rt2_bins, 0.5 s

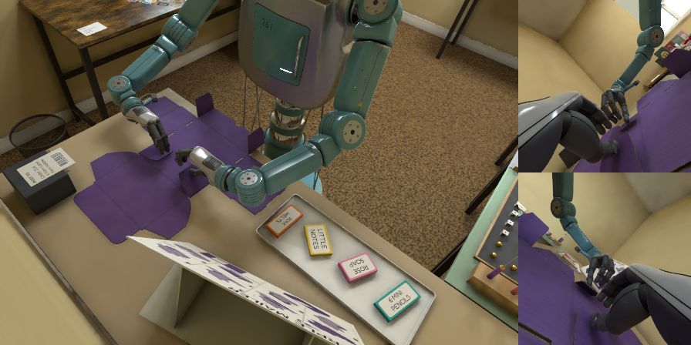R 536 -67 36, 12 66 -74, 14 73 67, 22, tips 15 29 124, 21 65 125, 4 65 125. L 536 45 52, 10 -66 -74, -12 73 -67, 21, tips 15 -29 124, 21 -65 125, 4 -65 125. Base. Camera 924 574 790, -52 -39 -76, -66 74 8

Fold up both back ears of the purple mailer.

0 128 128 128 128 128 128 161 128 128 128 128 128 128 128 128 128 128 123 113 128 128 128 199 128 129 128 128 128 128 128 128 128 128 128 128
